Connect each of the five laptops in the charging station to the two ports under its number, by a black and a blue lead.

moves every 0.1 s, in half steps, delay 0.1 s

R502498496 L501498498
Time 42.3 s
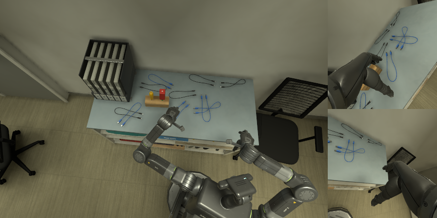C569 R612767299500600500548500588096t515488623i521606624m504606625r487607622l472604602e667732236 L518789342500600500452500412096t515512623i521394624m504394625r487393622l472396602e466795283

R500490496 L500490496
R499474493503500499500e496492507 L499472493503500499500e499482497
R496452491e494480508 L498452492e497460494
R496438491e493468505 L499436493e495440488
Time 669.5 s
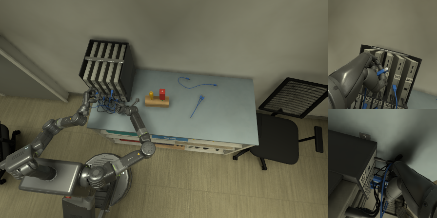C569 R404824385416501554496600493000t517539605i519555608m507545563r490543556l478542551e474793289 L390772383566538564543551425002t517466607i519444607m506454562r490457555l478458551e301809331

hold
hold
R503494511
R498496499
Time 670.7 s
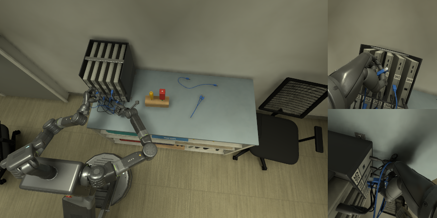C569 R403824382416500555496600494000t517538606i524552608m507545563r490543556l478542551e476792286 L390773384566539564543551425002t517466607i519444607m506454562r490457555l478458551e301809331

hold
Rt502509496i497492495
R497494489
R494488477
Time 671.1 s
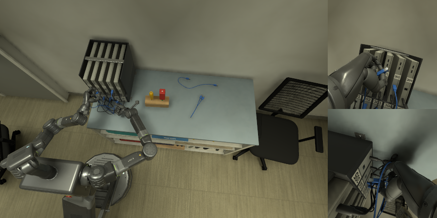C569 R403824382416500555496600494000t517538606i523552608m507545563r490543556l478542551e476792285 L390773384566539564543551425002t517466607i519444607m506454562r490457555l478458551e301809331

R492482464t502509495i498491494
R492474455e519478474
R495468450e522472467
R502458445
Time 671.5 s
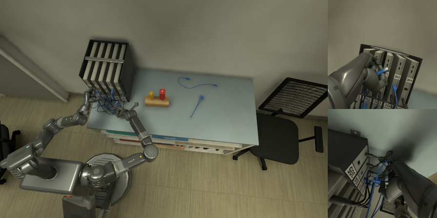C569 R402821375417500555496600494000t516538606i519553608m507545563r490543556l478542551e480788280 L390773384566539564543551425002t517466607i519444607m506454562r490457555l478458551e301809331

R507452440t502506497i501493496m500500501r500499501l500500501
R511448438t502504499i501495498m500500503r500499502l501499502
R509450441i501495497m500499504r500498503l501499503
R508454447t502505498r500499503
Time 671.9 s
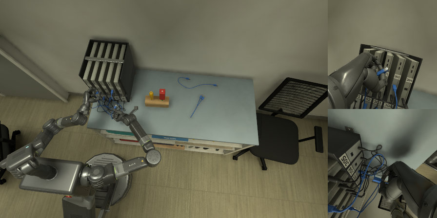C569 R404812364417500555496600494000t516537606i519553609m507545564r490542557l478541552e485783271 L390773384566539564543551425002t517466607i519444607m506454562r490457555l478458551e301809331

R503466461t502506497i501494496
Rt502507497i501493496
R499492493t502507496
Rt503508496i502492495r500500499
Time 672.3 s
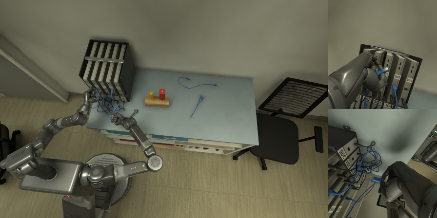C569 R405807358417500555496600494000t516537606i519553608m507544567r490542560l479541554e486780266 L390773384566539564543551425002t517466607i519444607m506454562r490457555l478458551e301809331

R498498499
Rt503509495i502491494m500501499l500500499
hold
Rt502511494i500490494m500501498r499501498l500501499
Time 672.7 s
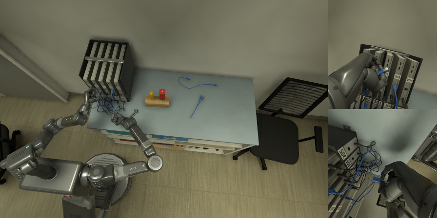C569 R405807358416500555496600494000t517538606i519552608m507545566r490542559l478541553e486780266 L390773384566539564543551425002t517466607i519444607m506454562r490457555l478458551e301809331

hold
hold
Rt503512493i503489492m500500499l500500499
hold
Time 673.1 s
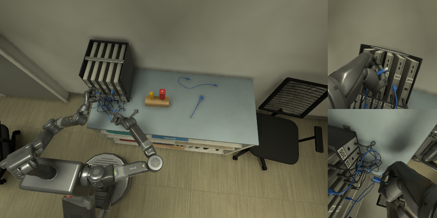C569 R405807358416500555496600494000t516538606i519552608m507545565r490542557l478542552e486780266 L390773384566539564543551425002t517466607i519444607m506454562r490457555l478458551e301809331

hold
R504494497509492491500m500500499r500501499l500500499
R509490496518484483500
R516486495530474473500
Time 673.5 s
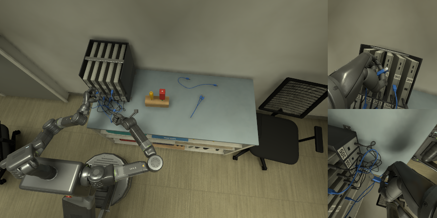C569 R406807358415501552499600497000t516538606i519552608m507545564r490543557l478541551e486780266 L390773384566539564543551425002t517466607i519444607m506454562r490457555l478458551e301809331

R519484494536466467500
R522482493543462462500
R522480493543460462500
R523480492544460460500
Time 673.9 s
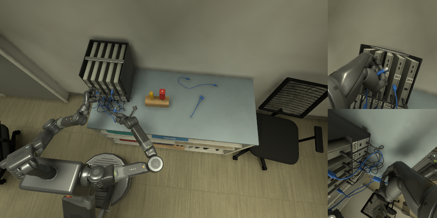C569 R409805356406510534519595524000t516538606i519552608m507545563r490543556l478541551e487778265 L390773384566539564543551425002t517466607i519444607m506454562r490457555l478458551e301809331

R521478491544460460500
R521480491544460460500
R518478492544460460500
R518478492543460462500
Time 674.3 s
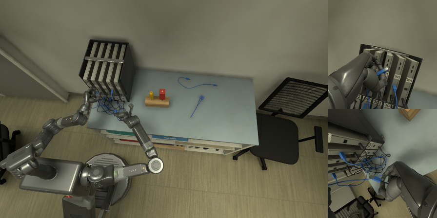C569 R414802354405528514531577556000t516538606i519552608m507545563r490543556l478541551e487777263 L390773384566539564543551425002t517466607i519444607m506454562r490457555l478458551e301809331

R516478491543462462500
R516478491543460462500
R515478490546460461500
R511476492546460461500
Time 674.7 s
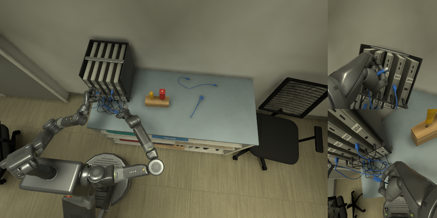C569 R418799352415552500528545585000t516538606i519552608m507545563r490543556l478541551e488775261 L390773384566539564543551425002t517466607i519444607m506454562r490457555l478458551e301809331

R506476492546462461500
R504474493544462460500
R501474494544462460500 L497496496
R498474495544460460500 L495486479
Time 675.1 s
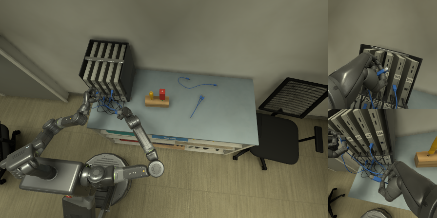C569 R420796351429570498514517598000t516538606i519552608m507545563r490543556l478541551e488774260 L390773384566539564543551425002t517466607i519444607m506454562r490457555l478458551e301809331

R495474497544460460500 L493474458
R490470497544462460500e502490501 L491456436500502500500
R485468499546462461500 L489442426501504498500e519482510
R481468501546462461500 L488420433498512495500e515468515
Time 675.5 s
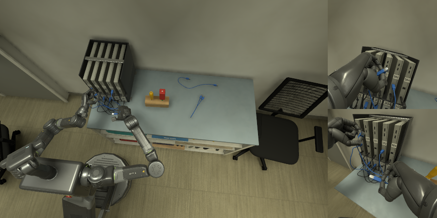C569 R420792351450586506489487599000t516538606i519552608m507545563r490543556l478541551e488773260 L389768376567538564542551425002t517466607i519444607m506454562r490457555l478458551e303808332

R475466505546462461500 L485398447498522490500t501494498m500500501e508454518
R469468506546464461500 L483382473496532486500t501495498e480430533
R466466509546464461500 L482372491495538484500t501494498e445394543
R461462513546464461500 L484360500494542481500t502493497i502507495e418366543
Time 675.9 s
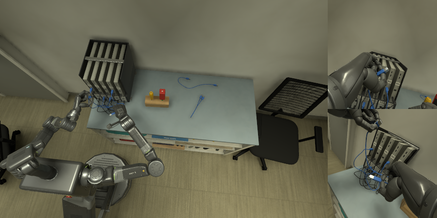C569 R417786353470593523460466585000t516538606i519552608m507545563r490543556l478541551e488773264 L387749367578535552533547418002t517466607i519444607m506454563r490457555l478458551e300795337

R456460515546464461500 L483358502492544480500t502491496i502508494e427380527
R449460516546464461500 L483358502492544480500t501490496i502509494e454410514
R445458518549464460500 L485358503492544480500t501489495i502510493e480434508
R440458523548464462500 L486362506495544479500t501488494i502511492e493440505
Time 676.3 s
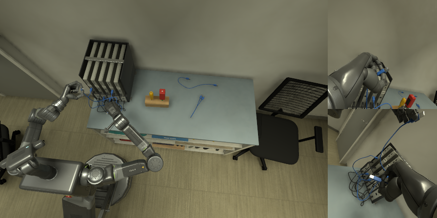C569 R409779357486588546432458559000t516538606i519552608m507545563r490543556l478541551e485773272 L385722367593526526514540410002t518466607i519444606m506454563r490457555l478458551e290776341

R437456525548464462500 L486360506495544479500i502511493e492432502
R433456528546466461500 L484362505495544479500e500428500
R430454529548466462500 L486360501495544479500e505418496
R430454529548464462500 L489364503492544480500e507412490
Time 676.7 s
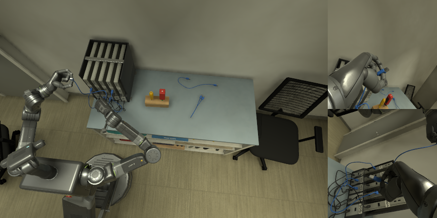C569 R396769364493570571409467524000t516538606i519552608m507545563r490543556l478541551e480772285 L383692367599513494489536407001t518465607i522444607m506454563r490457555l478458551e290762341

R432454529548464462500 L489362503492544480500e519406485
R431456531548464462500 L488364505492542480500e542412481
R436458531547468464500 L489372503494538481500
R446464525539472469500 L492398502495532484500i500512492
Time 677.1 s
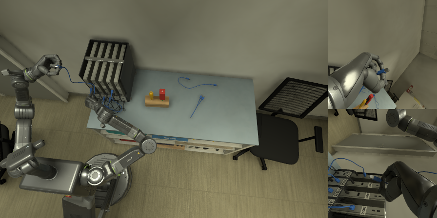C569 R383760371489547587401488495000t516538606i519552608m507545563r490543556l478541551e473770297 L381666367594500466468535412001t518465607i522444607m506454563r490457555l478458551e297744338

R459472517530480478500 L496428500498524487500
R478484507516488488500 L496462498
R490492502 L496484498499504497500t502492497i502508495
L496496498t501495498i501505497m500500499
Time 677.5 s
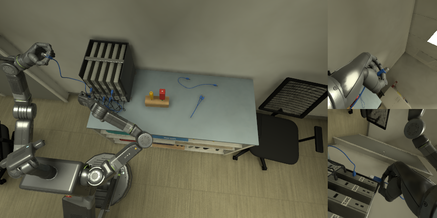C569 R378756374485537592401500484000t516538606i519552608m507545563r490543556l478541551e470768301 L381656367590495456461536415001t518466607i519444606m506454563r490457555l478458551e304736335

hold
hold
hold
R499498497501500498500
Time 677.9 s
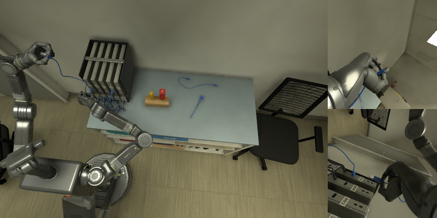C569 R378756374485537592401500484000t516538606i519552608m507545563r490543556l478541551e470768301 L381656367590494456460535415002t518466607i519444607m506454562r490457555l478458551e304736335

L497498496
hold
hold
hold
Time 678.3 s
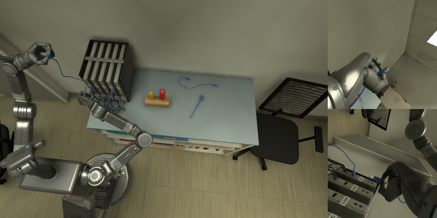C569 R378756374485537592401500484000t516538606i519552608m507545563r490543556l478541551e470768301 L381656367590494456461535415002t519466607i519444607m506454562r490457555l478458551e304736335

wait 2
Ri502490494
Rt502504498i501498497m500500502r500499502l501500501
Rt501493501i499511500m499499507r500499504l501499503
Rt500489499i497517500r500498508l501498507
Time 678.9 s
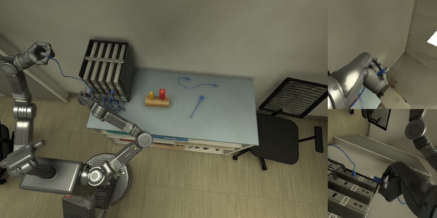C569 R378756374485537592401500484000t517535606i519557607m506544567r490542559l478541553e470768301 L381656367590494456461535415002t519466607i519444607m506454562r490457555l478458551e304736335

Rt500486500i497517500m500500506r500498507l501498507
Rt500490501i499510500m500500505
Rt500495501i500503500r500499503
Rt500499500 Lt499495498m500500501
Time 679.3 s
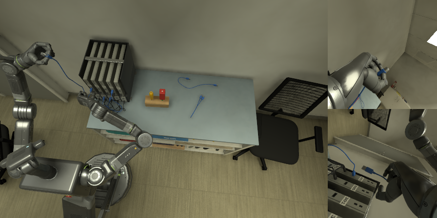C569 R378756374485537592401500484019t517523607i517571608m506544573r490540565l479539559e470768301 L381656367590494456461535415002t519466607i519444607m506454562r490457555l478458551e304736335

hold
hold
hold
hold
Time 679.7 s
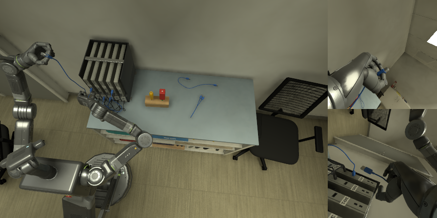C569 R378756374485537592401500484019t517524606i517570608m506544574r490540566l479539559e470768301 L381656367590494456461535415002t518466607i519444607m506454563r490457555l478458551e304736335

R497498496
hold
R498496490
R500490479
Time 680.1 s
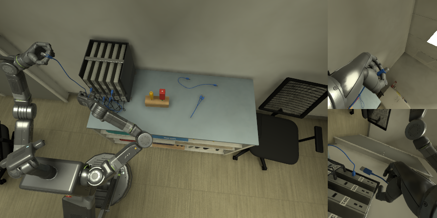C569 R378756373485537592401500484019t517524606i517570608m506544574r490540566l479539559e470768301 L381656367590494456461535415002t518466607i519444607m506454563r490457555l478458551e304736335

R504488466500498500500
R508490455500492500500
R513502450500484500500
R515520460500474500500 L497498496
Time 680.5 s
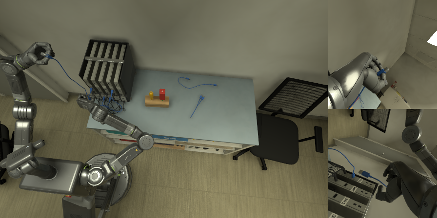C569 R379755366481536591402500479019t517524606i517570608m506544574r490540566l479539559e473768297 L381656367590494456461535415002t518466607i519444607m506454563r490457555l478458551e304736335

R514530478500472500500
R506522492
R501508498500492500500
R496498498
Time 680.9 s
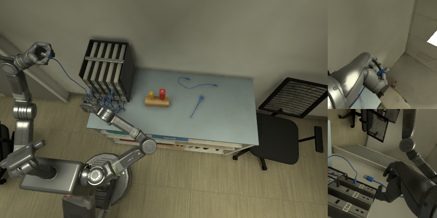C569 R381760363469536588406500467019t517524606i517570608m506544574r490540566l479539559e476772293 L381656367590494456461535415002t518466607i519444607m506454563r490457555l478458551e304736335

hold
hold
R494502499500510500500
R490508502500522500500
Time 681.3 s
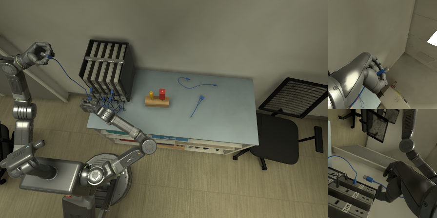C569 R381760363473537589404500470019t517524606i517570608m506544574r490540566l479539559e476772293 L381656367590494456461535415002t518466607i519444607m506454563r490457555l478458551e304736335

R482514504498536499500
R479516505498546499500
R477518506500552500500
R477516508501552503500
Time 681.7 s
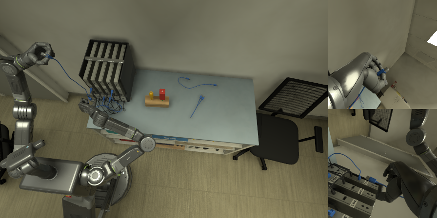C569 R378764365500537593400500500019t517524606i517570608m506544574r490540566l479539559e472770298 L381656367590494456461535415002t518466607i519444607m506454563r490457555l478458551e304736335

R482512508501544503500
R488506505501532503500
R493502501502518501500
hold
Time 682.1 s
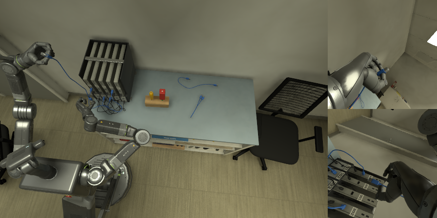C569 R377765366516537591402499518019t517524606i517570608m506544574r490540566l479539559e465770307 L380656367590494456461535415002t518466607i519444607m506454563r490457555l478458551e304736335

hold
hold
hold
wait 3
R499500497
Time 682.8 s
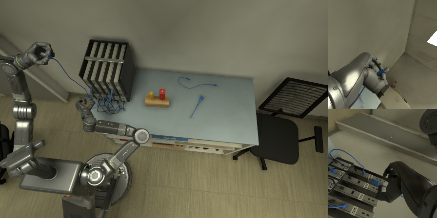C569 R377765366517537591402499519019t517524606i517570608m506544574r490540566l479539559e465770307 L381656367590494456461535415002t518466607i519444607m506454563r490457555l478458551e304736335

hold
hold
R498498499
hold
R502498505
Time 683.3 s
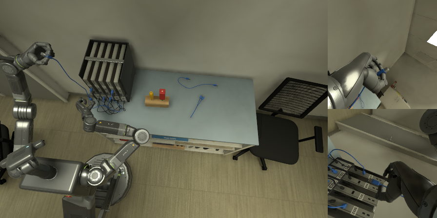C569 R377766366517537591402499519019t517524606i517570608m506544574r490540566l479539559e465771307 L381656367590494456461535415002t518466607i519444607m506454563r490457555l478458551e304736335

R505498516
R509498525
R511498526
R508496518
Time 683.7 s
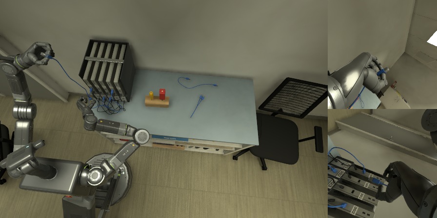C569 R379766370517537591402499519019t517524606i517570608m506544574r490540566l479539559e465771306 L381656367590494456461535415002t518466607i519444607m506454563r490457555l478458551e304736335

R504496509
hold
hold
R498498499
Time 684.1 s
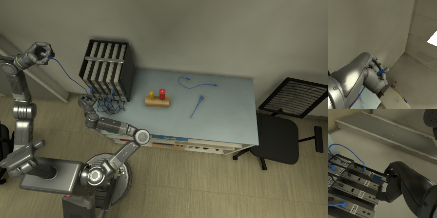C569 R379765372517537591402499519019t517524606i517570608m506544574r490540566l479539559e465771306 L381656367590494456461535415002t518466607i519444607m506454563r490457555l478458551e304736335

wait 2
Rt500503500i500497500
Rt500505500i500495500
Ri500495500
Ri500495500
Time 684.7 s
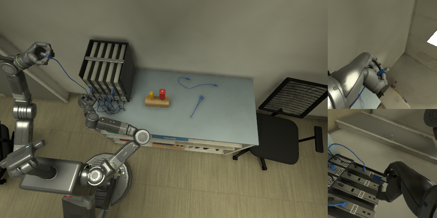C569 R379766372517537591402499519013t517528606i517566608m506544574r490540566l479539559e465771306 L381656367590494456461535415002t518466607i519444607m506454563r490457555l478458551e304736335

Ri501495500
Rt501501500i501495500
Rt501502500i501495500
Rt500503500i500495500
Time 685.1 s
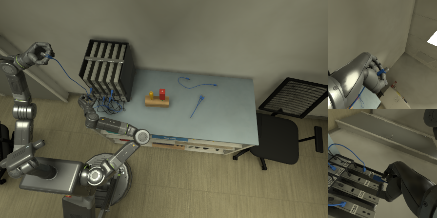C569 R379766372517537591402499519009t518529606i518561608m506544574r490540566l479539559e465771306 L381656367590494456461535415002t518466607i519444607m506454563r490457555l478458551e304736335

Rt499504500i500495500
Rt500504500i501495500
Rt500504500i501495500
Rt500503500i500495500
